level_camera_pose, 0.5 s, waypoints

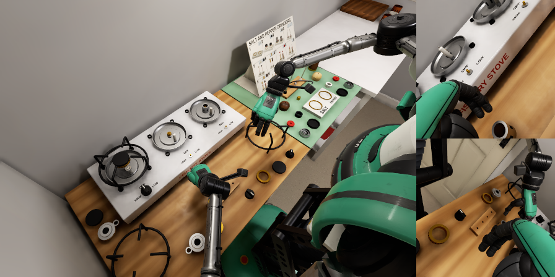R 224 606 491, 1 100 0, -50 0 -86, 40, tips 15 19 125, 24 74 126, 7 75 126, -10 40 66, -21 39 59. L 0 716 314, 0 100 -1, 42 -1 -91, 41, tips 15 -19 124, 24 -75 125, 6 -75 125, -10 -41 66, -22 -39 59. Base. Camera 790, 2 81 59, 100 -2 0
R556651373501600500450500414040t500500500i500500500m500500500r500500500l500500500 L500679328500600499542499409041t500500500i500500500m500500500r500500500l500500500 B500500500

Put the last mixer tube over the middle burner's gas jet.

R556651373501600500449500414040l500500499 L500690329500600499542499409042
